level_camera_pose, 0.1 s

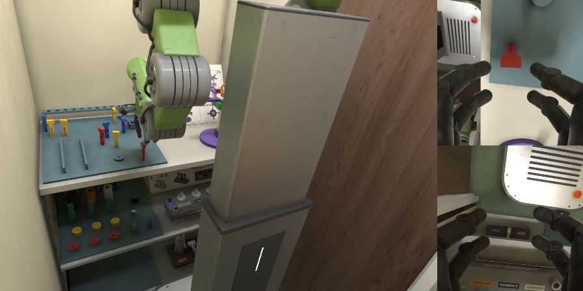R 176 804 937, 10 98 -18, -80 -3 -60, 50, tips 18 -33 147, 18 33 147, -18 33 147, -18 -33 147. L -200 521 921, 6 100 4, -56 1 83, 41, tips 18 29 146, 18 -29 147, -18 -29 146, -18 29 146. Base. Camera 1469, 6 49 87, 99 -13 0
R544701484510598482420497440050t500500500i500500500m500500500r500500500 L450630480506600504444501583041t500500500i500500500m500500500r500500500 B500500500

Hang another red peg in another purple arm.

Rr500499500 L450631480506600504444501583042t500501500
